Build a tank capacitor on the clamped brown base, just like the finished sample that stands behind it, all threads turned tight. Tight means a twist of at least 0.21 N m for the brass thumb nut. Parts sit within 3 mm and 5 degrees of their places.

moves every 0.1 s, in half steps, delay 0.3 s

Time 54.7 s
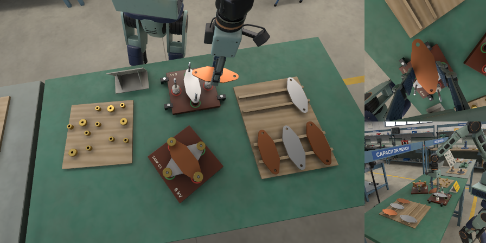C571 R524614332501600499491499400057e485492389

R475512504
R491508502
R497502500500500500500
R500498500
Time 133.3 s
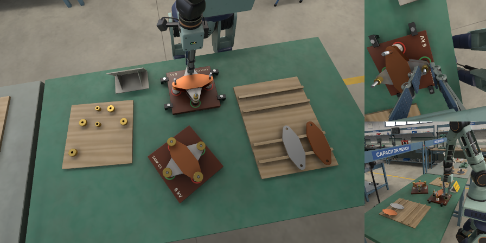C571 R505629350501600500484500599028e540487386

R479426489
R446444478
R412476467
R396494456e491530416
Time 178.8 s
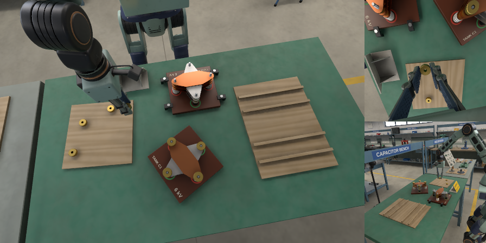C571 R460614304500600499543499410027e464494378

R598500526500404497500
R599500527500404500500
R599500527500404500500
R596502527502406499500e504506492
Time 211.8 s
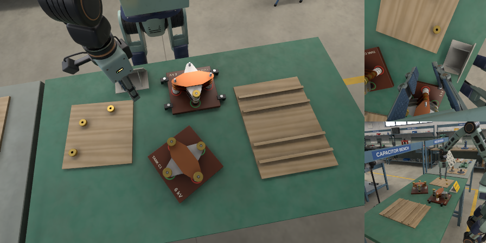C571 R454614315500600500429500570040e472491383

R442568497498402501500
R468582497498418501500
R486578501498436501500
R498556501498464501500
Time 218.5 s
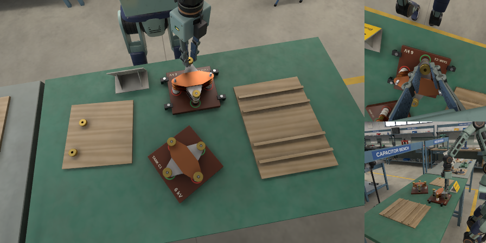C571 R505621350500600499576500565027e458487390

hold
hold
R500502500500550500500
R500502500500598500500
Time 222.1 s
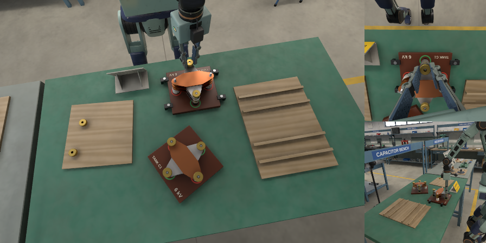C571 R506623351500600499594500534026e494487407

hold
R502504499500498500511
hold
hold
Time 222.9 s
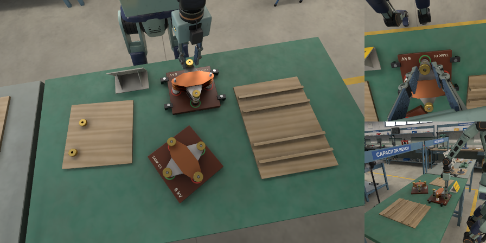C571 R506624350500600500594500533038e494487407

R500500500500386500500
R497500500500386500500
R498500501500384500500
R500498500500384500500
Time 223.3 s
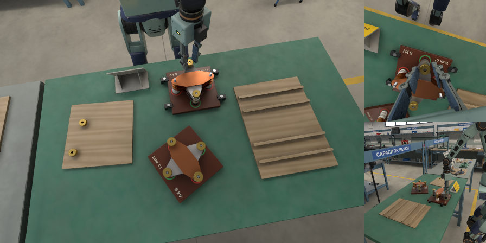C571 R506624350500600499569500573038e494487407

R500498500500386500500
R500500500500384500500
R500500500500382500500
R500500500501384502500
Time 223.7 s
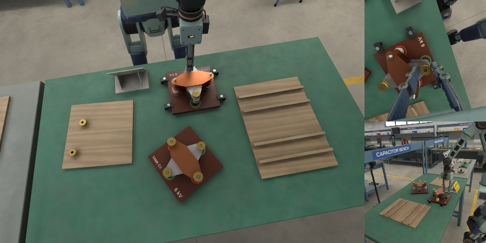C571 R506623351500600499487501599038e488486404

R500500500501386502500
R500500500500382500500
R500500500500382500500
R500500500501384502500
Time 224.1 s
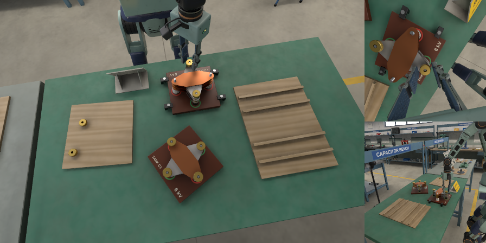C571 R506623351500600499415500553038e484485402

R500500500501384502500
R500500500502384499500
R500500500502384499500
R500500500500384500500
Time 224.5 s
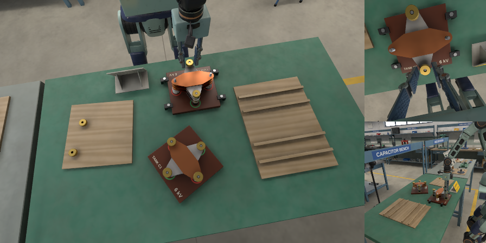C571 R506623350500600499406499467038e480485400

R500500500500382500500
R500500500500384500500
R500500500500382500500
R500500500500384500500e489500496
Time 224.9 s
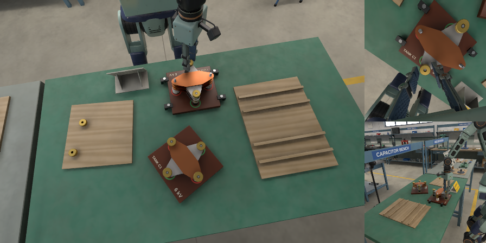C571 R506623350500600499465499406038e476485397

R500498500500386500500
R500498500500382500500
R499500498500384500500
R500500500500384500500
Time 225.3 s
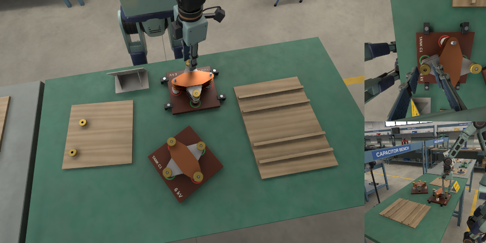C571 R505623350500600500551499414038e472485395

R501500502500384500500
R498500501500384500500
R500500500500384500500e467508483
R500500500500392500500e456512476
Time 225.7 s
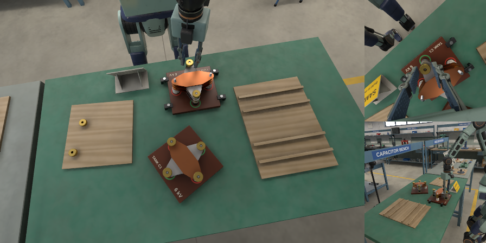C571 R505623350500600499599500486038e468486393

R500500500500432500500
hold
hold
hold
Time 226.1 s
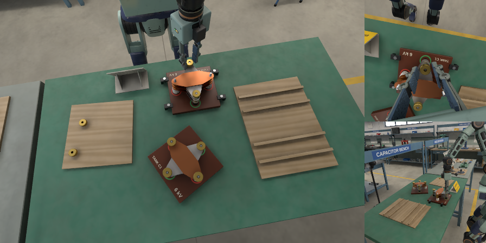C571 R505623350500600499577501564038e460488388

R500500500500500500463
R500500500
hold
hold
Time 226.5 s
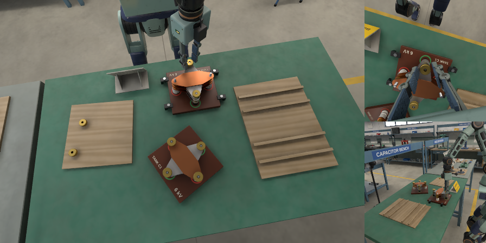C571 R505623350500600499576501565038e460488388

hold
hold
R500500500502508499500
R500500500502550499500
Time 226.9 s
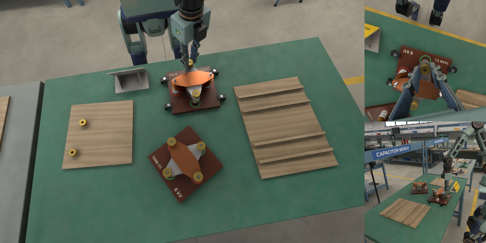C571 R505623350500600499576501565027e460488388

R500500500499594498500
R500500500499612498500
R500502500500616500500
R500502500500616500500
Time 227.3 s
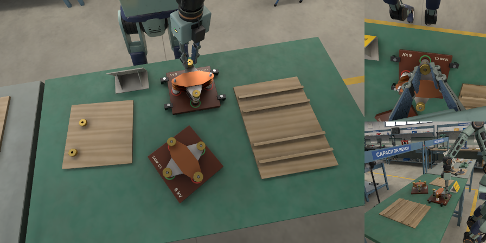C571 R505623350500600499594500533027e462487390

R500502500500618500500
R500502500500616500500
R500502500500616500500
R500502500500618500500
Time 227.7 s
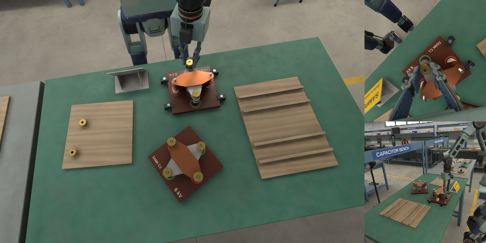C571 R505623350500600499585499448027e468486393

R500502500500614500500
R500502500500616500500
R500502500500618500500
R500502500500616500500
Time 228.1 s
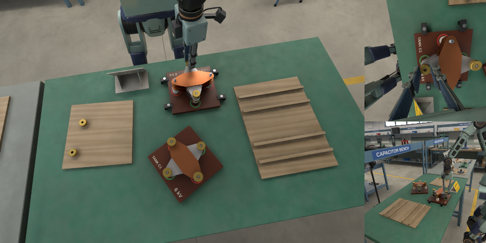C571 R506623350500600499525499403027e471485395

R500504500499614498500
R500504500499616498500
R500504500500616500500
R500504500500616500500
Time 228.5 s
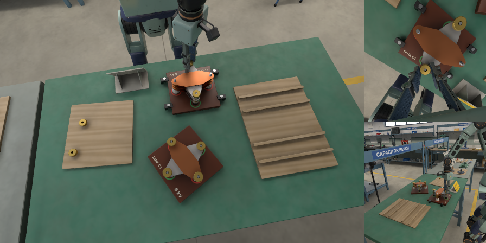C571 R506623351500600499440500420027e475485397

R500504500500616500500
R500504500502618499500
R500504500500616500500
R500504500500614500500
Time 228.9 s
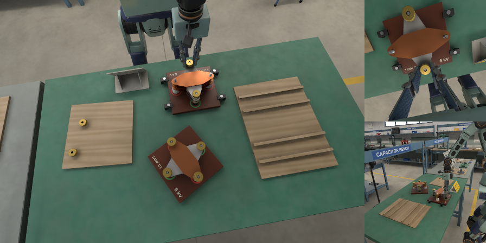C571 R506623351500600499400500507027e480485400

R500504500499614498500
R500504500500618500500
R500504500500618500500
R500504500500618500500
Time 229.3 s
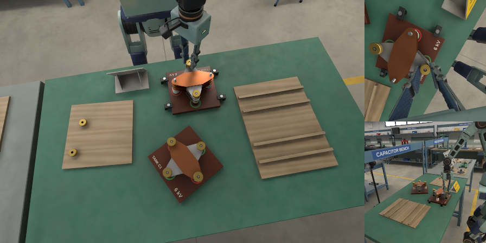C571 R506623351500600499433501574027e483485401

R500506500500618500500
R500506500500616500500
R500506500500616500500
R500506500500616500500
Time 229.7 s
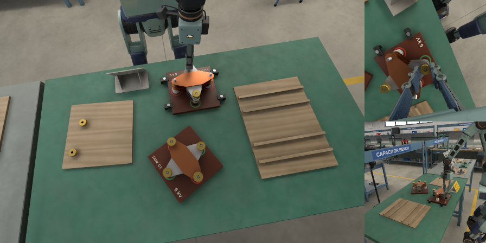C571 R506623351501600499516500599026e487486404

R500506500500608500500e537510515
R500506500500568500500
hold
hold
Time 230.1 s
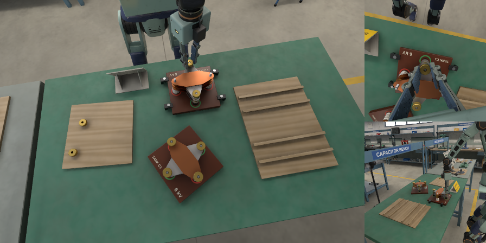C571 R506623351501600500591500542026e494487407

R500506500500500500500
hold
R500506500500498500511
hold
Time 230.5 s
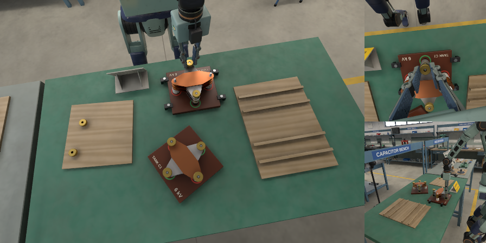C571 R506623351501600499595500532026e495487408

hold
hold
R500498500500492500500
R499498498500450500500
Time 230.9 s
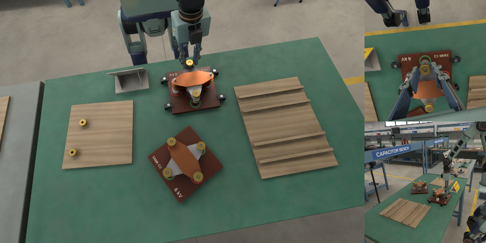C571 R506624351501600500595500533038e496488407

R499500498500406500500
R500500500500388500500
R500500500500384500500
R500500500500384500500
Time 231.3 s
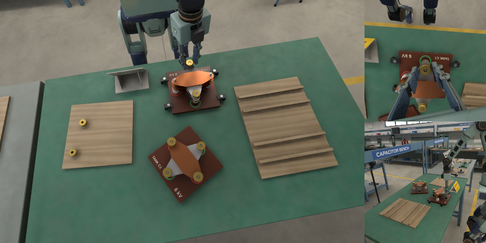C571 R506624351501600499583500556038e494487407

R500500500500382500500
R500500500500384500500
R500500500500384500500
R500500500500384500500
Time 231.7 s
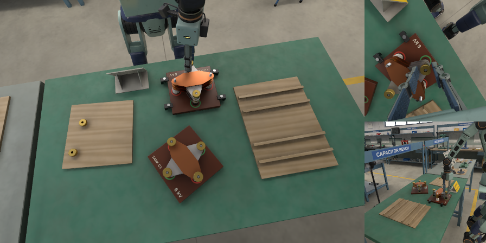C571 R506624350500600499509501600038e489486404

R500500500500386500500
R500498500500384500500
R500498500500384500500
R498500501500384500500
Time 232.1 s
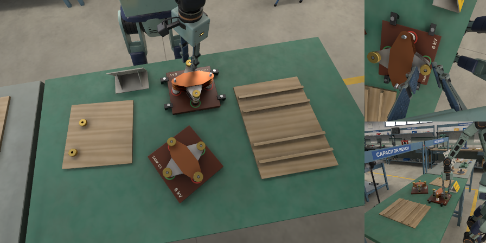C571 R506624350501600499421501562038e483485401

R500502500501382502500
R500500500501384502500
R500500500500386500500
R500500500500384500500
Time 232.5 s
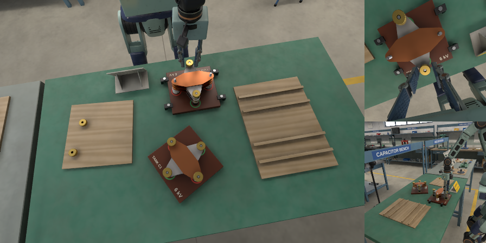C571 R505624350500600499403500477038e479485399

R500500500500384500500
R500500500500384500500
R498500501500384500500
R500500500500386500500
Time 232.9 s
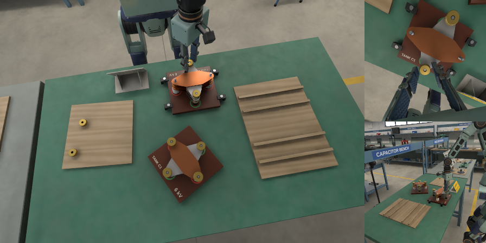C571 R505624350500600499446499416038e476485397

R500500500500384500500
R500498500500384500500
R500498500500384500500e487500493
R500500500500384500500
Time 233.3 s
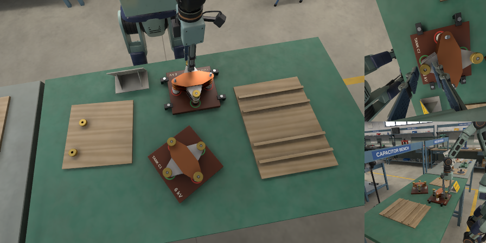C571 R505624350500600499541499409038e471486395

R501500502500382500500
R500500500500382500500
R500500500500384500500
R500500500500384500500
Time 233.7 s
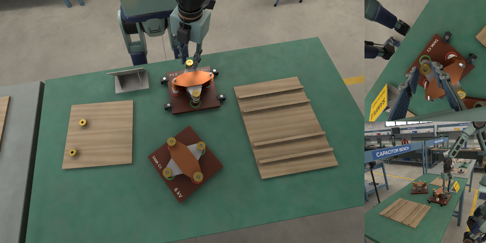C571 R505623351500600499597500475038e467486392

R500500500500392500500e461512479
R500500500500434500500
hold
hold
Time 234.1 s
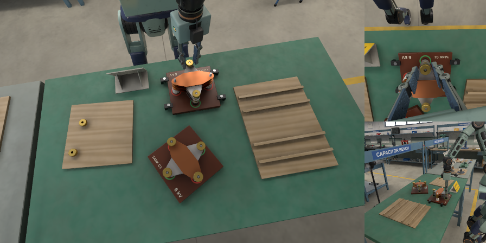C571 R505623350500600499587500549038e463487390

hold
R500500500500500500463
hold
hold
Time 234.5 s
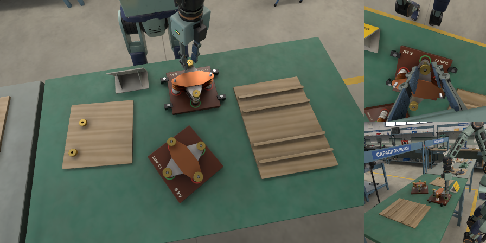C571 R505623350500600499576501565038e459488388

hold
hold
hold
R500500500500508500500
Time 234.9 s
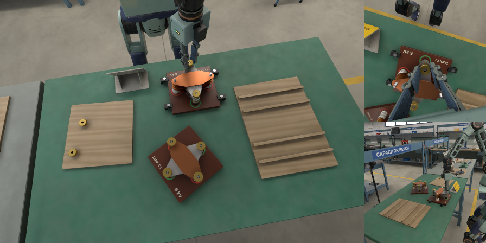C571 R505623350500600499576501565027e459488388

R500500500500550500500
R500500500500594500500
R500500500500612500500
R500502500499616498500
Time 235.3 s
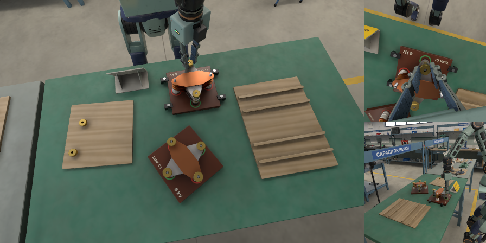C571 R505623350500600499581500559027e459488388

R500502500499616498500
R500502500500616500500
R500502500500618500500
R500502500500616500500
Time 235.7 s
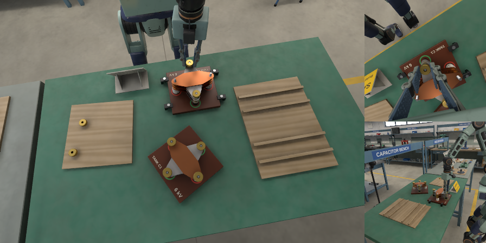C571 R505623351500600499595500469027e466486392

R499502498500616500500
R499502498499616498500
R499502498499618498500
R500502500500616500500
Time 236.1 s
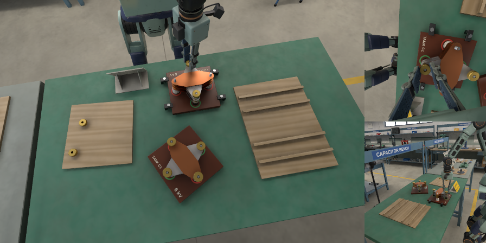C571 R506623351500600499535499406027e471486395

R500502500500614500500
R498504501500616500500
R497504500500618500500
R497504500500618500500
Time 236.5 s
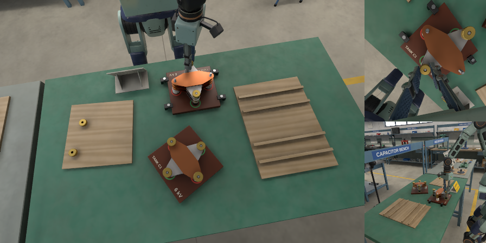C571 R506623350501600499450500413027e475485397

R498504501500616500500
R498504501500614500500
R498504501500618500500
R498504501500616500500
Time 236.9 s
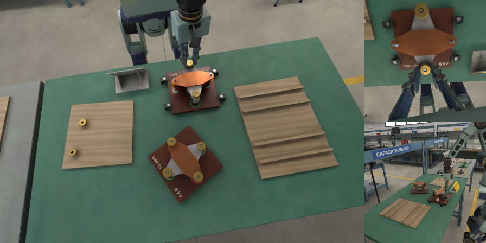C571 R506623350500600499401500484027e479485399

R498504501500616500500
R498504501499616498500
R498504501499618498500
R498504501500616500500
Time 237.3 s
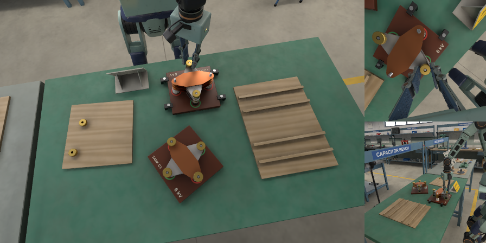C571 R506624351500600499418500558027e482485401

R498504501500616500500
R498506501500616500500
R498506501500618500500
R498506501500614500500
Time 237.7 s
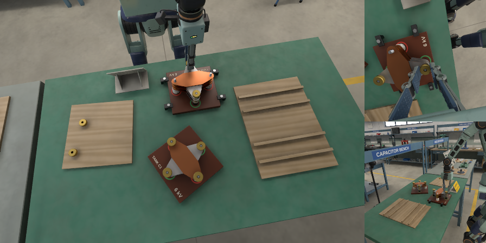C571 R506624351501600499505501600027e487486403

R498506501500616500500
R498506501500610500500e541510514
R499506498500566500500
R499506498500522500500
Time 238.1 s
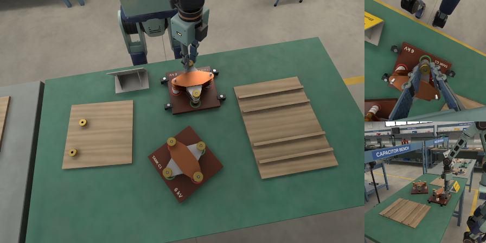C571 R506624351501600499581500559027e492486406

hold
hold
R499506498500498500510
hold
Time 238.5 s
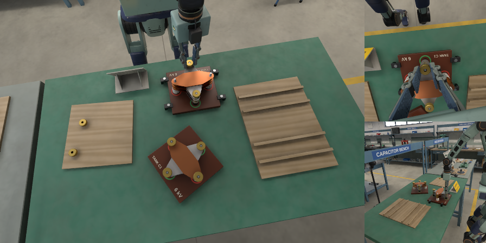C571 R506624351501600499595500532027e496487408

hold
hold
R500498503500474500500
R500498503501426502500
R500500500501394502500
